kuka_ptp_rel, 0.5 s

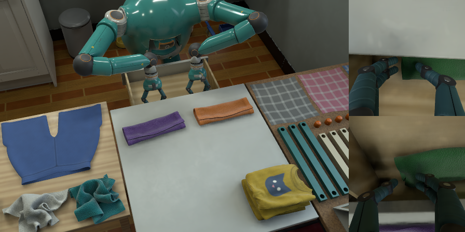R joints 116 64 -91 141 59 -83 18, 422 -124 732, 38 -1 -93, 0 100 -1, 37, tips 0 -27 145, 12 26 147, -12 26 147. L joints 137 57 -111 140 -118 69 29, 418 105 737, 38 0 -93, 0 -100 0, 36, tips 0 27 145, 12 -26 146, -12 -26 146. Torso joints 304. Base. Camera 1442 -349 1993, -58 19 -79, 28 96 2

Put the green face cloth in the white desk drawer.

R: PTP_REL {A1 2.93, A2 1.68, A3 3.22, A4 1.09, A5 8.16, A6 -0.01, A7 -1.44}
R: GRIP(31.2)
R: SET_thumb({thumb_x 0.0, thumb_y 2.2, thumb_z -0.5})
R: SET_index({index_x 0.0, index_y -2.0, index_z 0.1})
R: SET_middle({middle_x 0.0, middle_y -2.4, middle_z 0.1})
L: PTP_REL {A1 3.61, A2 3.34, A3 0.89, A4 1.43, A5 7.07, A6 -1.62, A7 -3.94}
L: GRIP(32.1)
L: SET_thumb({thumb_x 0.0, thumb_y -1.4, thumb_z -0.7})
L: SET_index({index_x 0.0, index_y 2.6, index_z 0.2})
L: SET_middle({middle_x 0.0, middle_y 2.7, middle_z 0.3})
SET_torso({t1 1.6})
